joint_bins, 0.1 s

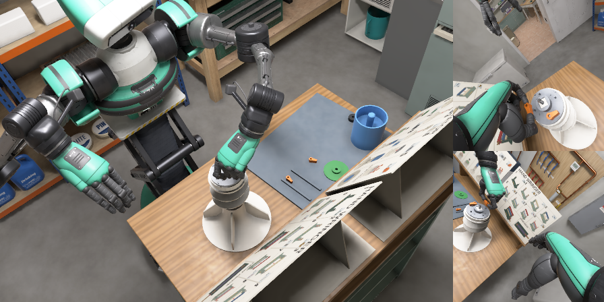R joints 103 63 -54 99 -90 97 -163, 473 -281 1274, 0 0 -100, 94 34 0, 96, tips 15 -12 123, 21 106 124, 4 106 125, -13 107 122, -28 104 102. L joints 105 16 -80 56 118 -81 -47, 561 -15 1155, -1 0 -100, -1 100 0, 12, tips 18 -28 107, 18 -64 108, 6 -45 63, -10 -43 56, -22 -42 51. Torso joints 284. Base. Camera 1040 -304 1964, -53 31 -79, 63 77 -12

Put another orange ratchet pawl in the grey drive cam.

128 128 128 128 128 128 128 255 128 128 128 128 128 128 128 128 128 128 128 128 128 128 128 128 126 128 126 128 127 128 0 128 128 128 128 128 128 128 128 128 128 128 128 128 128 128 128 128 128 128
